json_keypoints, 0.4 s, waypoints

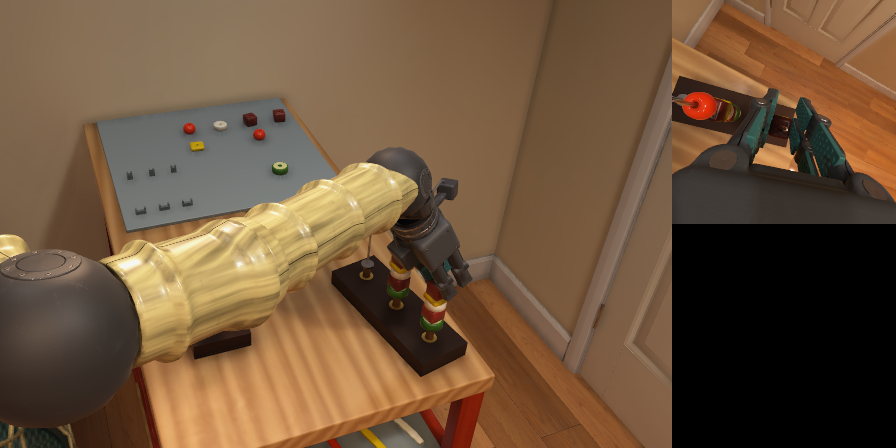R 811 -434 150, 51 7 -86, 15 -99 0, 26. Base. Camera 305 -1060 803, 37 72 -59, 91 -42 5
{"arm": {"points": [750.0, -443.0, 252.8, 807.7, -411.6, 149.8, 814.5, -456.7, 150.0]}, "base": [0.0, 0.0, 0.000]}

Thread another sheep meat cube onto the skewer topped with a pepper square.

{"arm": {"points": [749.6, -442.5, 252.5, 805.4, -398.1, 149.4, 816.1, -469.1, 149.7]}}
